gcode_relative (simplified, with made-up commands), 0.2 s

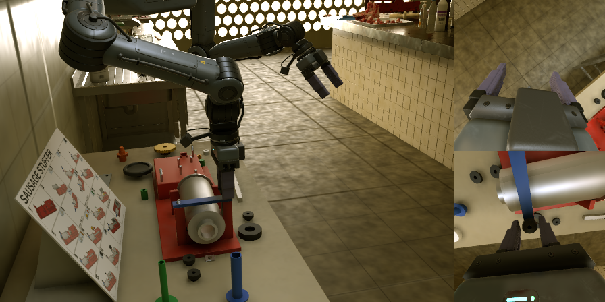R 406 -230 145, 0 0 -100, -72 70 0, 39. L 466 275 288, 64 6 -77, -3 -99 -10, 94. Base. Camera 976 -1061 643, -52 77 -37, 84 55 -4

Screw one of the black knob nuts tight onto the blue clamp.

T1 G91 G1 X0.0 Y0.0 Z0.0 A0.0 B0.0 C24.2 S38.8
